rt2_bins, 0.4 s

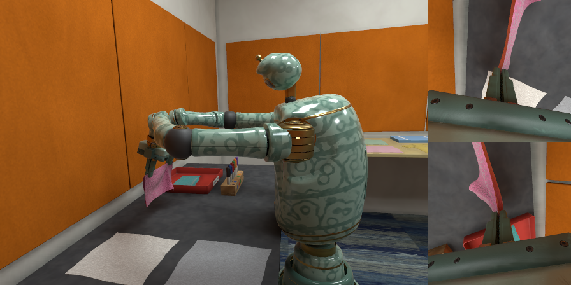R 630 -95 200, 30 -1 -95, 95 0 30, 3. L 629 93 200, 30 -1 -95, -95 2 -30, 3. Base. Camera 98 1042 493, 26 -95 -17, -96 -26 -5

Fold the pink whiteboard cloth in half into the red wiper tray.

0 128 128 128 128 128 128 242 127 128 128 128 128 128 244 129 86 128
